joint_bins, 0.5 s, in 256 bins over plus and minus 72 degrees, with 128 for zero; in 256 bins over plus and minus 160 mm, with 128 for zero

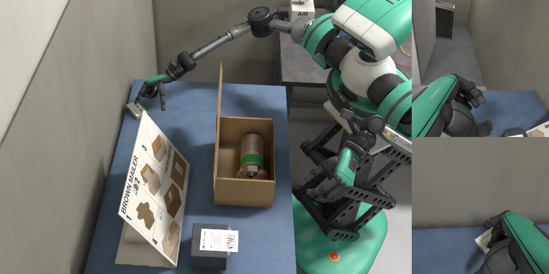R joints 59 72 -66 77 64 -23 78, 635 -483 70, 48 45 -75, 68 -73 0, 71, tips 15 -12 123, 15 104 124, 6 43 75, -10 40 67, -21 39 60. L joints 61 87 -26 136 54 -84 127, 489 318 372, 70 -33 -63, -42 -91 0, 31, tips 15 -24 124, 21 -70 125, 4 -70 126, -12 -71 122, -27 -73 109. Torso joints 240. Base. Camera 1131 964 1433, -32 -62 -71, -89 45 1

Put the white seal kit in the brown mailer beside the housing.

124 132 132 142 78 101 197 188 128 128 128 128 128 128 128 128 128 128 128 128 128 128 128 128 128 128 128 128 128 128 82 128 128 128 128 128 128 128 128 128 128 128 128 128 128 128 128 128 128 128
